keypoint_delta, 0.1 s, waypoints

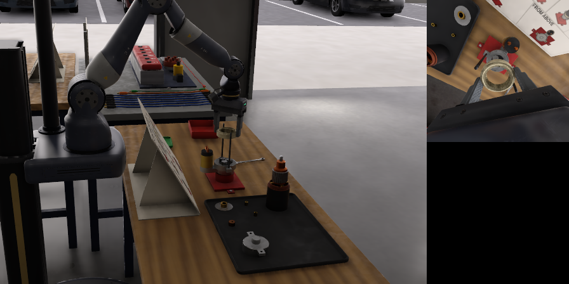R 74 588 1612, -1 100 0, -91 -1 42, 71. Base. Camera 783, 2 36 93, 100 -4 0

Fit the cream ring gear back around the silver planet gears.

R500551498491499506508499497 B500499500
